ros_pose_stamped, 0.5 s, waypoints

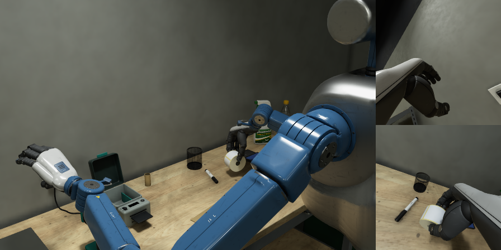R 815 -299 115, 5 16 -99, 96 -27 1, 55, tips 22 27 177, 30 104 178, 6 104 178, -18 103 173, -39 102 155. L 860 636 330, 86 24 -44, -43 -12 -90, 79, tips 22 -16 177, 30 -116 178, 6 -117 178, -18 -118 173, -39 -121 155. Camera -402 1019 945, 72 -60 -35, -64 -76 -1
right_pose: {position: {x: 0.8154, y: -0.2990, z: 0.1154}, orientation: {x: -0.795, y: -0.601, z: -0.070, w: 0.049}}
right_gripper: {position: 0.0550}
right_thumb: {thumb_x: 0.0221, thumb_y: 0.0274, thumb_z: 0.1765}
right_index: {index_x: 0.0296, index_y: 0.1036, index_z: 0.1781}
right_middle: {middle_x: 0.0057, middle_y: 0.1038, middle_z: 0.1776}
right_ring: {ring_x: -0.0180, ring_y: 0.1030, ring_z: 0.1726}
right_little: {little_x: -0.0392, little_y: 0.1016, little_z: 0.1548}
left_pose: {position: {x: 0.8597, y: 0.6356, z: 0.3296}, orientation: {x: -0.677, y: 0.513, z: -0.320, w: 0.420}}
left_gripper: {position: 0.0791}
left_thumb: {thumb_x: 0.0217, thumb_y: -0.0160, thumb_z: 0.1768}
left_index: {index_x: 0.0297, index_y: -0.1163, index_z: 0.1783}
left_middle: {middle_x: 0.0059, middle_y: -0.1167, middle_z: 0.1779}
left_ring: {ring_x: -0.0177, ring_y: -0.1177, ring_z: 0.1726}
left_little: {little_x: -0.0393, little_y: -0.1205, little_z: 0.1550}

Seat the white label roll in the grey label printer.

right_pose: {position: {x: 0.8155, y: -0.2987, z: 0.1674}, orientation: {x: -0.789, y: -0.608, z: -0.068, w: 0.049}}
right_gripper: {position: 0.0401}
right_thumb: {thumb_x: 0.0205, thumb_y: 0.0336, thumb_z: 0.1759}
right_index: {index_x: 0.0296, index_y: 0.0995, index_z: 0.1771}
right_middle: {middle_x: 0.0056, middle_y: 0.1028, middle_z: 0.1780}
right_ring: {ring_x: -0.0180, ring_y: 0.1019, ring_z: 0.1726}
right_little: {little_x: -0.0391, little_y: 0.1014, little_z: 0.1548}
left_pose: {position: {x: 0.8592, y: 0.6367, z: 0.3305}, orientation: {x: -0.677, y: 0.513, z: -0.320, w: 0.420}}
left_gripper: {position: 0.0783}
left_thumb: {thumb_x: 0.0220, thumb_y: -0.0167, thumb_z: 0.1767}
left_middle: {middle_x: 0.0059, middle_y: -0.1166, middle_z: 0.1779}
left_ring: {ring_x: -0.0177, ring_y: -0.1176, ring_z: 0.1726}
left_little: {little_x: -0.0391, little_y: -0.1210, little_z: 0.1551}
